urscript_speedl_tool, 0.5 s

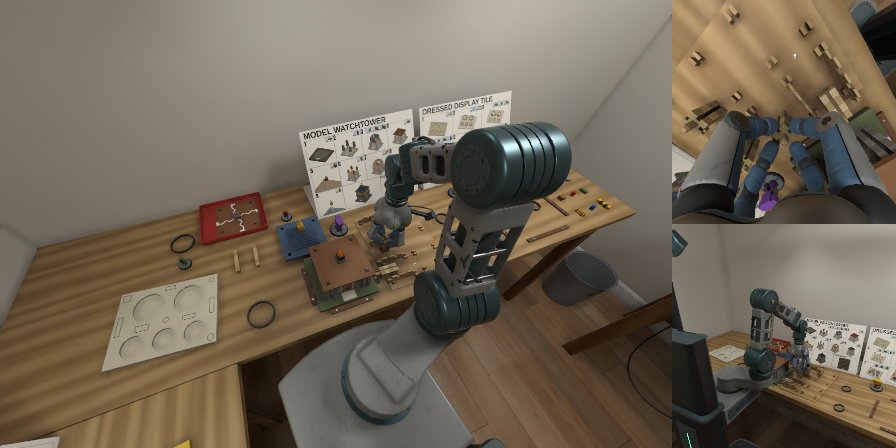R 155 634 484, 0 100 0, -91 0 -41, 29, tips 0 -24 157, 23 0 158, 0 24 158, -24 0 157. Base. Camera 706, 0 76 65, 100 0 0

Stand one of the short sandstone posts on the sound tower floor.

speedl(in_tool([0.000, -0.001, 0.026, 0.00, 0.00, 0.00]), a=5)
rq_move(244)
set_thumb([0.000, 0.016, -0.007])
set_index([-0.025, 0.000, -0.010])
set_middle([0.000, -0.025, -0.009])
set_ring([0.022, 0.000, -0.009])
set_base([0.000, 0.000, 0.000])
